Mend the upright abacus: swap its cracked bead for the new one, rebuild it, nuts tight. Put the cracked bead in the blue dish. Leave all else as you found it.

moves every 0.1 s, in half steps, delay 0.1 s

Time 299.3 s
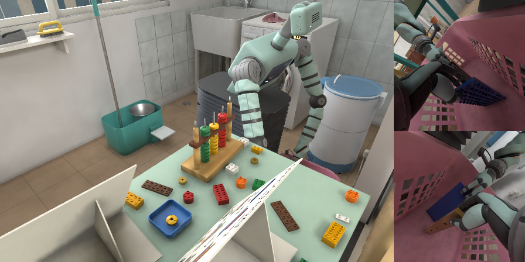C533 R609776511508599509563488576006t515527604i520546605m508546604e560671484 L623775531493599490562512577006t498476602i522459603m504457603e663671582

Rt502521492m496490495 Lt512496502i499500502m501501502
Rt502520492i498489495m498493496 Lt504495499i499500499m500501499
Rt501519493i497491496m501497499 Lt501488496i498504497m500505496
Rm501498499 Lt501482493i498507496m499508494
Rm500496498 Lt500484494
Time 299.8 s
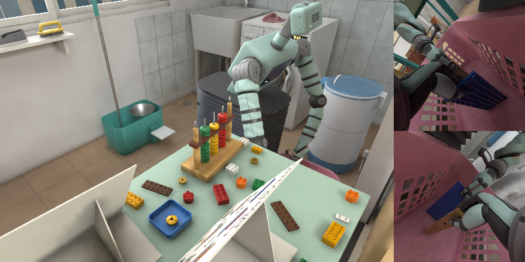C533 R609776511508599509563488576007t515527604i520547605m504546604e560671484 L623775531493599491562512577002t509471604i520456605m505455605e663671582

Rt501517494 Lt500486495m499509495
Lt500490497i499505499m500508497
Li499504499
Rt500516495 Li499503499m500508496
hold
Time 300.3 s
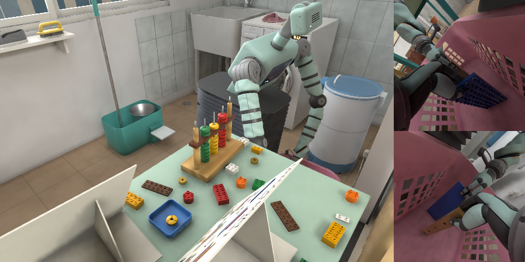C533 R609776511508599509563488576007t515528604i520548605m504547605e560671484 L623775531493599490562512577001t507471604i520457605m505455605e663671582

hold
hold
hold
hold
R497496494 L500492500
R495496487 L502490500500498500500i499502500
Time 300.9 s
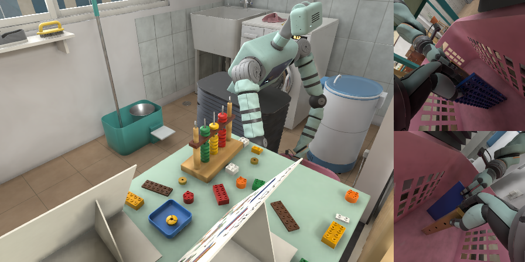C533 R609776511508599509563488576007t514528605i520547605m504547605e560671484 L623775531493599491562512577001t507471604i520457605m505456605e663671582

R500496486 L504492498500494500500
R506496485 L506494497500490500500
R510496485 L508494497500490500500
R512494487t500516494 L510494497498490500500
R514494488 L510496497498488500500t500487496i499504498m500508495
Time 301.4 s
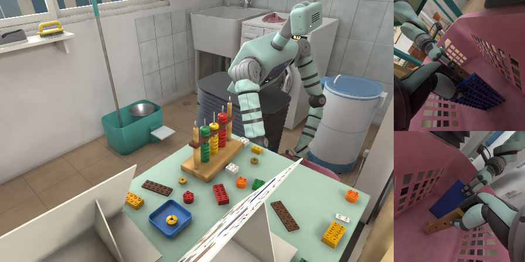C533 R611776506508599509563488577007t514528605i520547605m504547605e562670485 L625774529493599490556512582002t507471604i520457606m505456605e664672587

R514496488 L508496497500490500500t499486495m500509495
R509496493 L506494497500494500500t499484494i499504497m499510494
L502494498498496500500i500503498
L500496502t501484494i500504499m498511494
Li500503499m499512493
